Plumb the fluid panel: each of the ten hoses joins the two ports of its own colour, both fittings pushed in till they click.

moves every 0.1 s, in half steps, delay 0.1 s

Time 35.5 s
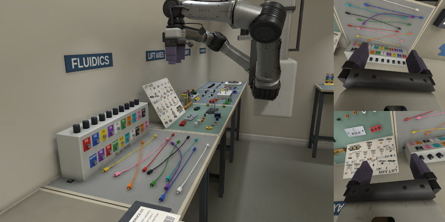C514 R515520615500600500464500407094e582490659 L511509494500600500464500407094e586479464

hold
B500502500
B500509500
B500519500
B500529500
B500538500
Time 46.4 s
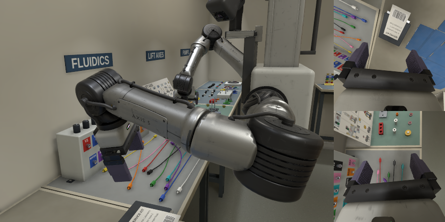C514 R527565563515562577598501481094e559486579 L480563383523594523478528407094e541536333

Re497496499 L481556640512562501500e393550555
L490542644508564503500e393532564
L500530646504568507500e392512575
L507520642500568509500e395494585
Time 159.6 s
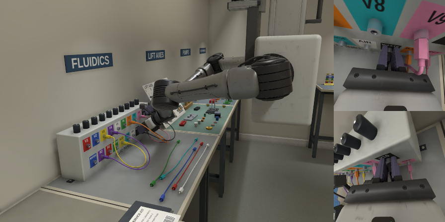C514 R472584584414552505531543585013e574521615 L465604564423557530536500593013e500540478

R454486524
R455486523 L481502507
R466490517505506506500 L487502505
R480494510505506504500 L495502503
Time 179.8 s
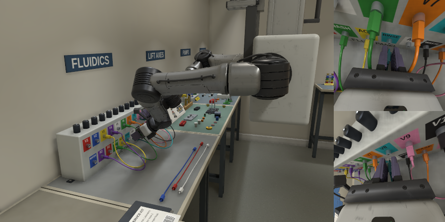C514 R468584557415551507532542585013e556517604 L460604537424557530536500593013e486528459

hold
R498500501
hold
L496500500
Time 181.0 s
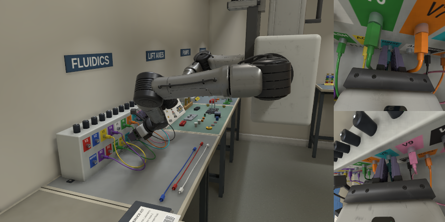C514 R465585557415552507532542585013e554518602 L456604538423556530537500593013e486532458

L442484514
R473496514 L442484514503498505500
R466494517 L448488513503498505500
R459490521503502505500 L461492511502498504500
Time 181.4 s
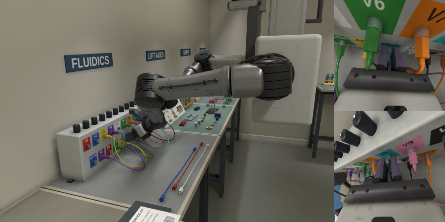C514 R465585557415552506532543584013e554517602 L455604539424557530537500593013e486532457

R454486524504502507500 L469496509501498502500
R451482527505502509500 L475498508500498500500
R449480528 L478500509
R453482526 L479500508
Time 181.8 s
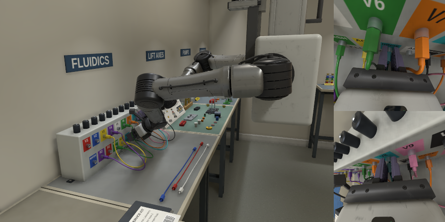C514 R463585558415553505531543585013e554517602 L455604539423557530537500593013e486532457

R467486519505506509500 L485500505
R481490512504506507500 L490500503
R494494505503506505500 L496500502
R503496501502504504500 L502500499
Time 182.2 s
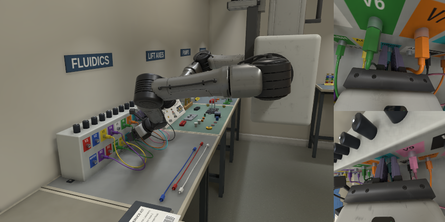C514 R463585558415553505531542585013e554518602 L455604539423557530536500593013e486532457

R504496498501504502500 L504500498
hold
hold
R492494506e496496497 L504500498499500498510
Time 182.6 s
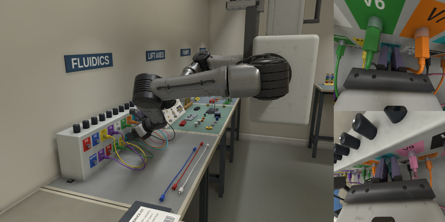C514 R463585558415552507533542585013e554518602 L455604539423556530536500593013e486533457

R480490513501500506500e492494493 L504500498498500496509
R467486519e492494493
R459482525505502509500e492500493
R457482526e492504493
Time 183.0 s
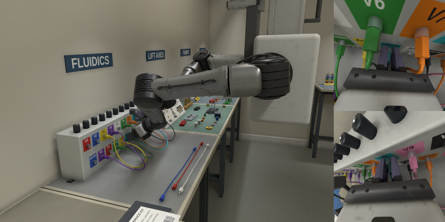C514 R463585558415552505531543585013e553517602 L455604539423556530536500593013e486532457

R456482527505506511500e493512495
Re493514495
hold
R469488518505506509500 L486496507501500502500
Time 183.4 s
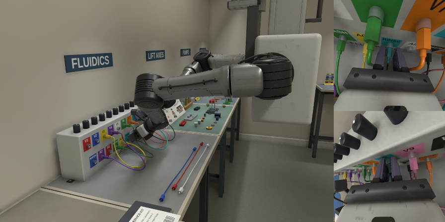C514 R462585558415553504531543585013e553517602 L457605538424558529536500593022e486532457

R485492510503506505500 L486492507
R495496503502506504500
R502498499
R504498498
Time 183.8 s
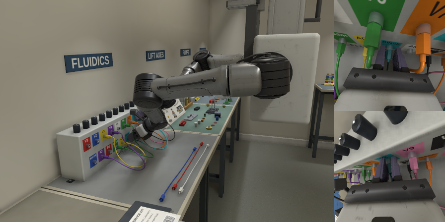C514 R462585558415553506532542585013e554517602 L456604538424557530536500593022e486532457

hold
hold
R500500500500500500500
hold
hold
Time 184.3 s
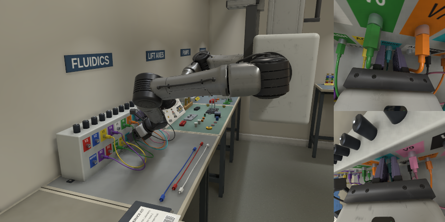C514 R462585558415552507533542585013e554518602 L456604539424557530536500593022e486532457

hold
R500500500500500500510
R500500500500500500509
hold
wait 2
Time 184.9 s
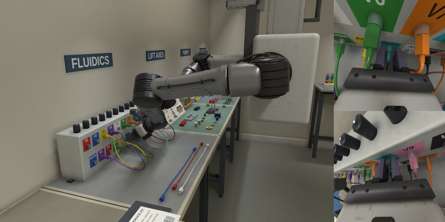C514 R462585558415552507533542585018e554518602 L456604539424557530536500593022e486532457

hold
R510492502 L504490498
R534476501500502500500 L524470490499498498500
R565460505502506499500 L543446483499494498500
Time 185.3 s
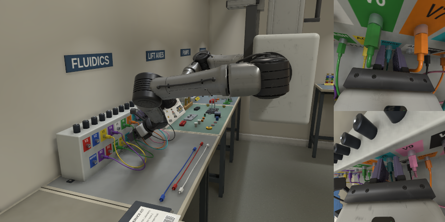C514 R464584558415552507533542585022e554518602 L457603538423557530536500593022e486532457

R592454514504510498500 L557424475500488500500
R608458526504516495500 L557408471500478500500
R616470537505526493500e564474537 L549402464500468500500
R616484537507536492500e547482526 L537412445499458498500e497448495
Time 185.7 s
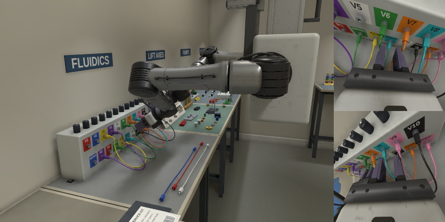C514 R483575562417553516541540582022e565512610 L468587533421557521526500597022e484523454

R609500525511544490500e515496508 L531436412499450498500e492462479
R598510506512548487500e483508493 L526462384499446498500
R582520489512548487500e453518474 L520488368499446498500e483498453
R567522482510548488500 L518504367499448498500e491472460
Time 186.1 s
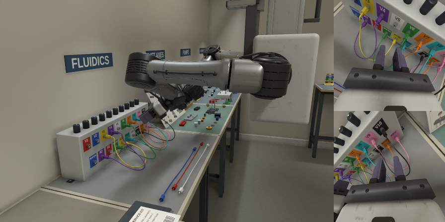C514 R505575566430557543566530568022e569511612 L474575514419558494492500600022e483515450

R559526479509548487500 L518514367500450500500e496448471
R557526475509546487514 L518516367498450501514e497454472
R553526471509546487500e432536447 L518522367499450498500e495468464
R548532467506546486500e428524438 L520530368499450498500e490496449
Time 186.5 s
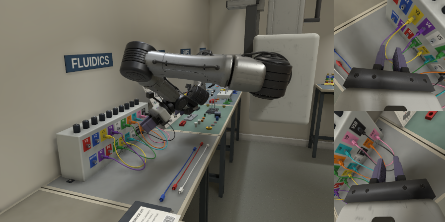C514 R517580562452559565587520545022e557517605 L478578488426559467459500591023e481507442

R544532464504546487500e425500428 L523532369499450498500e488516437
R544532459504546487500e427492423 L524536371499450498500e490518436
R543534456504548487500e438502422 L528540374500450500500e493514438
R538540447503550487500e443520424 L534544377498450501500e493526434
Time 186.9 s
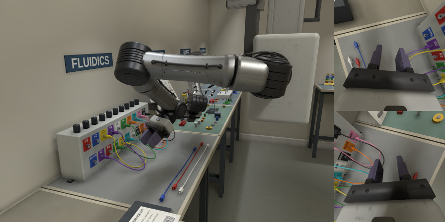C514 R526586554481559578598510516036e543519591 L482584462442559444431500572036e479508430

R534544435501552488500e449530423 L539550383498448501500e495542428
R531548428502550490500e452530419 L542554393498450501500e497550432
R523550430503546492500e457526416 L541558409498454501500
R517552442501538493500e465518423 L536558430497464499500
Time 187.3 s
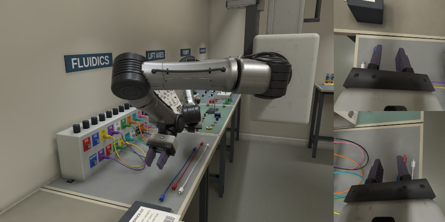C514 R533596541514558580598503480036e532524575 L490595439464558427410500544036e478515417

R512554458500528496500e477520442 L525558451497474499500
R508550476499516498500e489528465 L517552471500484500500
R503542489499508498500 L509542487500492500500
R502528495 L504530495
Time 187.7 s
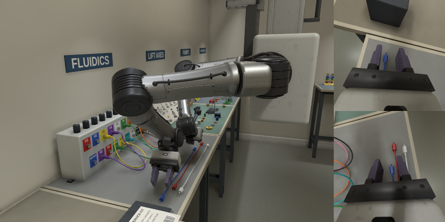C514 R536606533530557577593501464036e527529563 L495606429477558421404500528036e479525410

R500514500
L498504501
hold
hold
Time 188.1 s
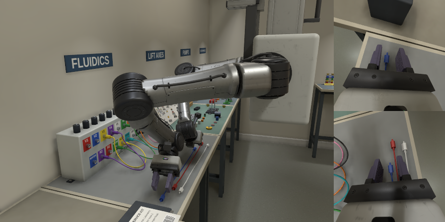C514 R536609533530557576593500463036e527532562 L495609429478557421404500527036e479528410

R498512501500500500486 L501510502500498500492
R496524502500498500500 L504520503
R498528501 L504528503501498502500
R500524500 L501530502
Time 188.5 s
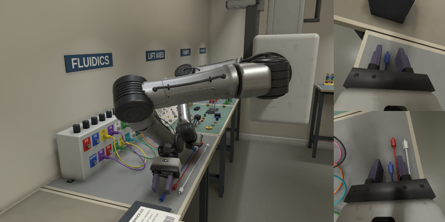C514 R535612533530557577593500464036e527534562 L496611429479557421404500526031e479530411

R496514502 L500526500
R493506504 L499518498
R488500504 L500510500
R488500504
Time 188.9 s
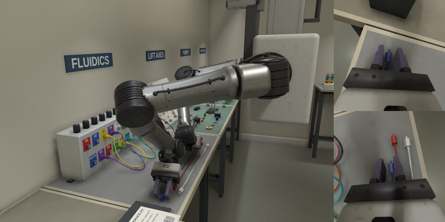C514 R534614534530557577593500464022e527536561 L496616429478557421403499526028e480533412

R490500503 L500502500
R493500504
R495502503
R496506502
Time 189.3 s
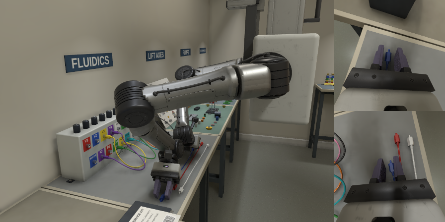C514 R532614534530557577593500464022e527535561 L496616429478557421403500526028e480534412

R501508502
R501510502
hold
hold
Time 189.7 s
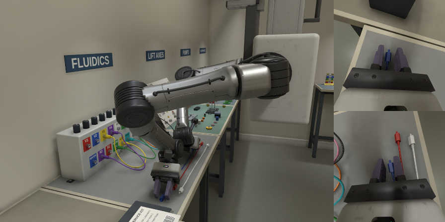C514 R532616535530557577593500464022e527536561 L496616429478557421403500526028e480534412

R500500500500500500478 L500502500500500500472
hold
hold
hold
hold
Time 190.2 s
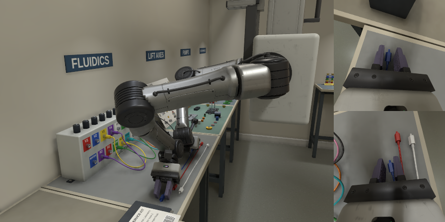C514 R532616535530557577593500464020e527537561 L496616429479557421403500526021e480534412

hold
hold
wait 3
R496468500498494501500 L494472501502506499500
R491436500497484504500 L488442504504514500500
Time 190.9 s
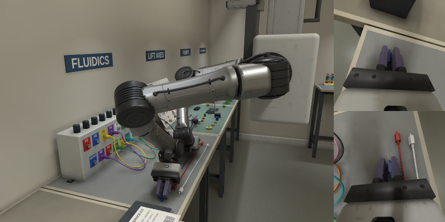C514 R532616534530557577593500464013e527537561 L496616429479557421403500526013e480534412

R479414497496468509500 L477426507506528499500
R470414493495452512500e489410492 L470432511505542497500e496426493
R455422482495444512500 L458444519504552498500
R441432472497442513500 L447456527504556498500
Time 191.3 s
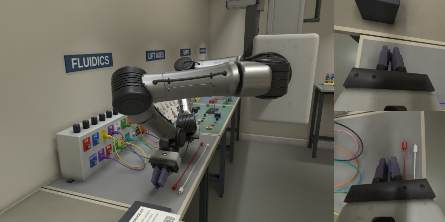C514 R529601534510561579599504484013e526522562 L492603431465560428410500544013e479522409

R421442460497444517500 L437470535502558499500
R409446450498444519500 L430478538500558500500e504474482
R401452443496446518500 L424484545498560501500e507502456
R397456438496446518500 L423488548498560501500e509518439
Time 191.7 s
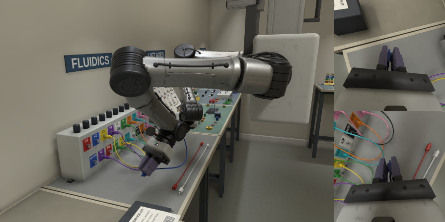C514 R514588526472561574596515524013e524508555 L479596437440562449435500576013e479512409

R392460438494446519500 L424492553499560503500e511524443
R388462438491446518500 L424496557502560504500e513526442
R385466437490448516500 L424500561502560504500e514534444
R382468437490450516500e502488495 L425504565502560504500e515538450
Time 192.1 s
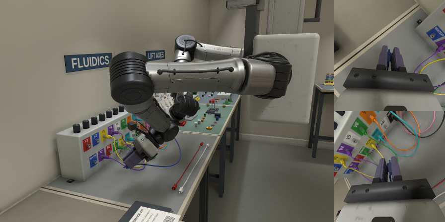C514 R492580513440558554578528557013e525498549 L464594448424561477471500596013e481515397

R381472437491452513500e501488493 L427508569499558503500e513544460
R381478444491454509500e499500498 L429514572502554504500e510550475
R388486452493458508500e496528513 L433520570502548504500e502536495
R396496463492464506500e494542514 L438526563502542504500
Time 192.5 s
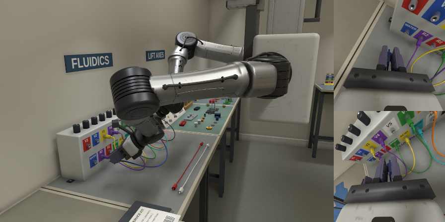C514 R468574500421554527552537577013e525496547 L449596462420559509511500599013e484524390

R413508479494474505500e492544506 L446528552501532502500
R430516491495484503500e494532496 L452530538502520499500
R451522500498492501500e494534496 L463528524502510499500
R469522505e497532504 L474524515
